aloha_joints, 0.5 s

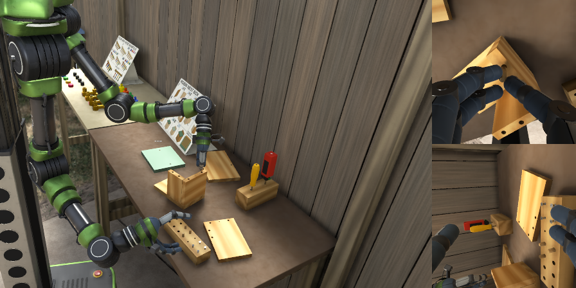R joints 59 -14 91 116 -80 66, 449 -406 1012, 94 16 -31, -29 -15 -95, 96, tips 0 -57 145, 12 56 146, -12 56 147. L joints -22 30 75 38 -96 106, 593 -54 1026, 3 3 -100, -22 -98 -3, 0, tips 0 9 146, 12 -10 147, -12 -8 146. Torso joints 759. Base. Camera 257 -1195 1781, 28 83 -48, 96 -26 11
[-0.385, 0.529, 1.317, 0.656, -1.670, 1.857, 0.00, 0.000, 0.009, 0.146, 0.012, -0.010, 0.147, -0.012, -0.008, 0.146, 1.036, -0.249, 1.594, 2.016, -1.392, 1.143, 0.76, 0.000, -0.057, 0.145, 0.012, 0.056, 0.146, -0.012, 0.056, 0.147, 0.759, 0.000, 0.000, 0.000]

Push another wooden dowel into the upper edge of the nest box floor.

[-0.391, 0.520, 1.301, 0.640, -1.642, 1.839, 0.00, 0.000, 0.008, 0.145, 0.012, -0.008, 0.147, -0.012, -0.008, 0.146, 1.036, -0.249, 1.594, 2.016, -1.392, 1.143, 0.77, 0.000, -0.058, 0.145, 0.012, 0.057, 0.146, -0.012, 0.057, 0.146, 0.759, 0.000, 0.000, 0.000]
